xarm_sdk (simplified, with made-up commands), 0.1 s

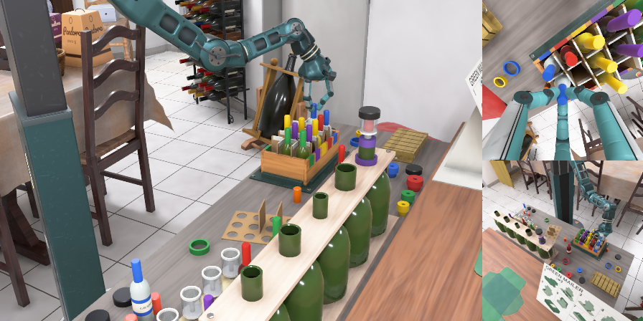R 658 -27 166, 0 0 -100, -84 54 0, 11, tips 0 -14 151, 11 7 151, -13 7 151. Base. Camera -242 -1294 751, 41 80 -44, 88 -47 -4
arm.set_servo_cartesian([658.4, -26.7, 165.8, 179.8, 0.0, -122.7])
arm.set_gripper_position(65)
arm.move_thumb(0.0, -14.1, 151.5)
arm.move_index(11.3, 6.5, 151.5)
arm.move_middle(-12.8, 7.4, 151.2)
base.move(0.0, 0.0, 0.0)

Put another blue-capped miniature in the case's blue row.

arm.set_servo_cartesian([658.0, -26.7, 152.3, 180.0, 0.1, -122.7])
arm.set_gripper_position(0)
arm.move_thumb(0.0, -15.0, 151.5)
